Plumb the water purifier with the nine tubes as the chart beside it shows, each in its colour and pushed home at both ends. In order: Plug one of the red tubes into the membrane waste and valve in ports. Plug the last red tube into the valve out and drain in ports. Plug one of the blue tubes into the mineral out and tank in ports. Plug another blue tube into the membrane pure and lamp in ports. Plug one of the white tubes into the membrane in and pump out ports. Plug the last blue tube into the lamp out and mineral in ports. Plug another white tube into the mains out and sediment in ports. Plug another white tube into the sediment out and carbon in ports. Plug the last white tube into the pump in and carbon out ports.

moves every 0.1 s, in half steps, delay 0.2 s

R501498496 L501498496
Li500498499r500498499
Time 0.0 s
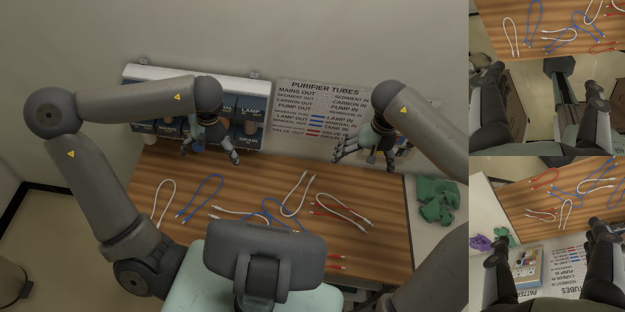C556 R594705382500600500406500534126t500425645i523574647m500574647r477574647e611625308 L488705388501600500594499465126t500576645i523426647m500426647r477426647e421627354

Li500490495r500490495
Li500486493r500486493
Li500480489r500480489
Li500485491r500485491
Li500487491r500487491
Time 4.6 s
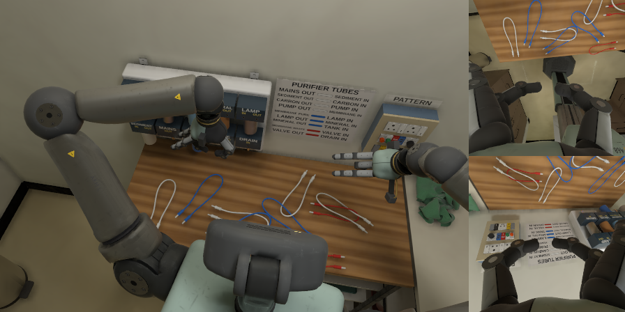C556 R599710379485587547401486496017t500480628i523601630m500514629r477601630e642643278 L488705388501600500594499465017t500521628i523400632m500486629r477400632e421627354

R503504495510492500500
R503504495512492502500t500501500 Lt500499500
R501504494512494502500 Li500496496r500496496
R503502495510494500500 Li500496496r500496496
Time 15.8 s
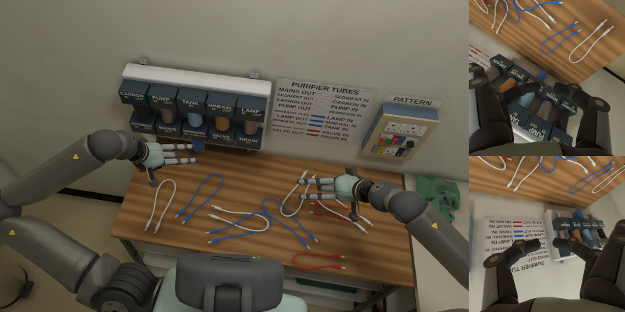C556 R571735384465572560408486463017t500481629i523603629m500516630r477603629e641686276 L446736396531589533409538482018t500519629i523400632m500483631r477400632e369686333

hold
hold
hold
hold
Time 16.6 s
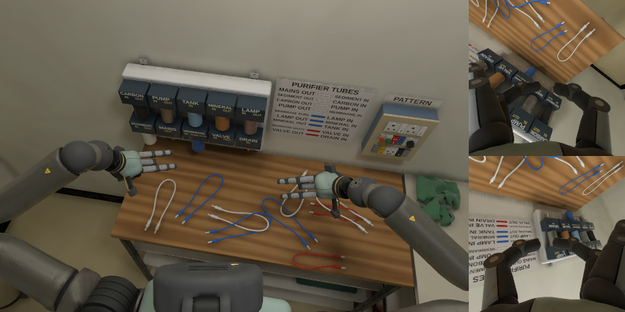C556 R561735385462572558410486458017t500481629i523603629m500516630r477603629e634686282 L435735391529589534410538478018t500519629i523400632m500483631r477400632e359686321

hold
hold
R502506490498508502500
R506518483495516503500
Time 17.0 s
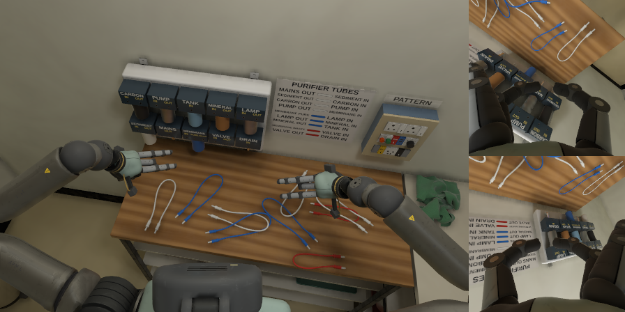C556 R562736385462572558410486458017t500481629i523603629m500516630r477603629e633686282 L436736391529589534410538478018t500519629i523400632m500483631r477400632e359686321

R511532478493524503500
R517540475493532505500
R520544474491536506500
R520546472491536506500
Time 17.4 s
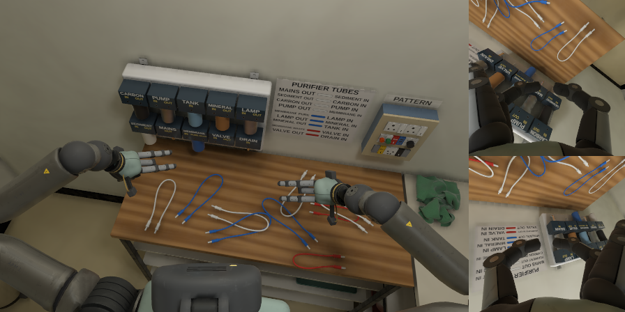C556 R564741382469574560406482472017t500481629i523603629m500516630r477603629e634688281 L435735391529589534410538478018t500519629i523400632m500483631r477400632e359686321

R518546471491536504500e502512509
R516546473489534504500
R518546473489534506500
R518546473491536506500
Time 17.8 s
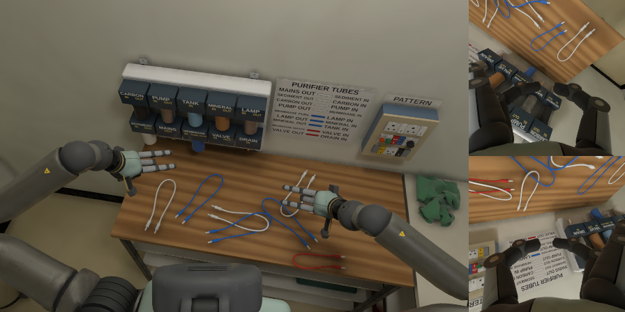C556 R568752377482577562403477500017t500481629i523603629m500516630r477603629e635691281 L436735391529589534410538478018t500519629i523400632m500483631r477400632e359686321

R518544473491536504500
R518544473489534504500
R518544473489534506500e494504529
R520546474491536506500
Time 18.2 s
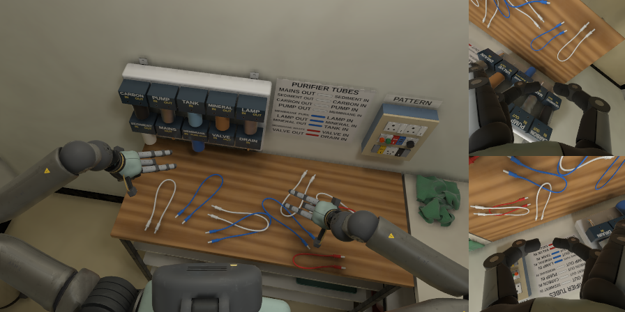C556 R573762371495581559408474528017t500481629i523603629m500516630r477603629e634691285 L435736391529589534410538478018t500519629i523400632m500483631r477400632e359686321

R520546474491536504500
R520544474491536504500
R517544475491536506500
R517546475489536506500
